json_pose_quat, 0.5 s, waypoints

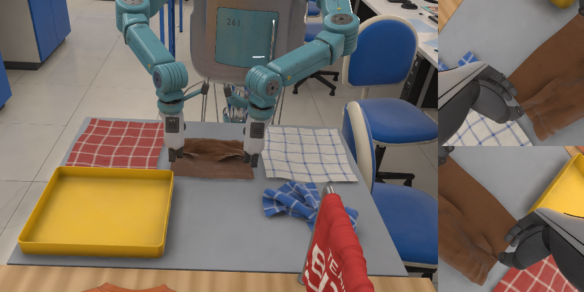R 548 -139 53, -57 -7 -82, 81 10 -57, 23, tips 15 28 124, 21 66 126, 4 66 125. L 535 54 55, -56 -7 -82, -82 -10 57, 23, tips 15 -28 124, 21 -66 125, 4 -66 125. Base. Camera 1446 62 685, -82 -8 -56, -13 99 5
{"right": {"position": [0.548, -0.139, 0.053], "rotation": [0.197, -0.631, -0.716, 0.225], "gripper": 0.023, "thumb": [0.015, 0.028, 0.124], "index": [0.021, 0.066, 0.126], "middle": [0.004, 0.066, 0.125]}, "left": {"position": [0.535, 0.054, 0.055], "rotation": [0.222, 0.715, -0.633, -0.197], "gripper": 0.023, "thumb": [0.015, -0.028, 0.124], "index": [0.021, -0.066, 0.125], "middle": [0.004, -0.066, 0.125]}, "base": [0.000, 0.000, 0.000]}

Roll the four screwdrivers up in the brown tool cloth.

{"right": {"position": [0.543, -0.132, 0.092], "rotation": [0.089, -0.655, -0.743, 0.101], "gripper": 0.024, "index": [0.021, 0.067, 0.125]}, "left": {"position": [0.535, 0.078, 0.093], "rotation": [0.118, 0.739, -0.655, -0.104], "thumb": [0.015, -0.027, 0.124], "middle": [0.004, -0.066, 0.126]}}
